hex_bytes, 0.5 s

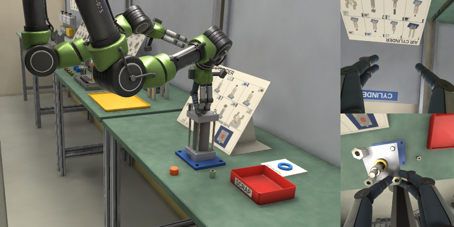R 111 370 1250, 0 100 0, 40 0 -92, 9, tips 0 -17 145, 12 11 147, -12 8 147. L 42 196 1552, 83 40 40, -43 -1 90, 80, tips 0 49 146, 12 -48 147, -12 -48 147. Base. Camera 569, 1 30 95, 100 -4 0

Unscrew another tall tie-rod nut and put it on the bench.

7FA7FB722800800800FFF8008008038007EF7FA8008047FD8008008008008008005DC800800800800800800800800800800800800
